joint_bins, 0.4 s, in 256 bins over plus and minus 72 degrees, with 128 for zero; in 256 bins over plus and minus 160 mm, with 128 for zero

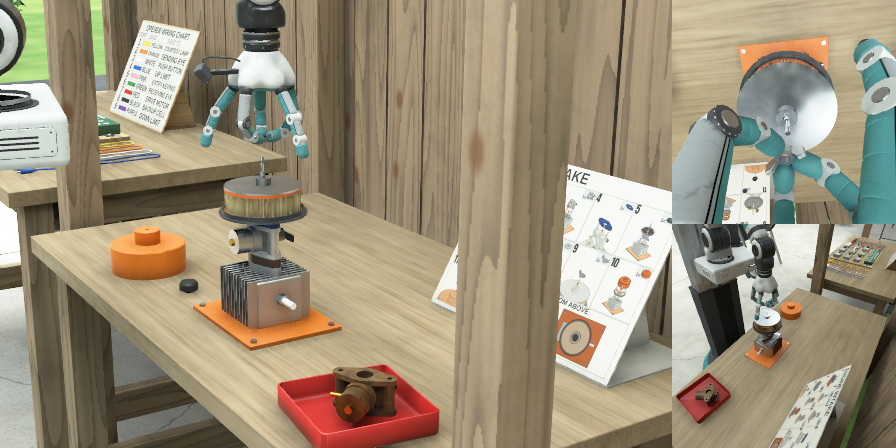R joints 6 12 125 0 43 -48, 474 -45 1047, 0 -1 -100, 74 68 -1, 12, tips 0 -13 132, 90 -29 145, 9 12 132, -8 12 132, -90 -29 145. Torso joints 762. Base. Camera 31 -1671 1395, 32 91 -28, 94 -33 0

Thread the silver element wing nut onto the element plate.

127 131 129 128 124 129 0 128 128 128 128 128 128 128 128 128 128 128 128 128 128 128 128 128 128 128
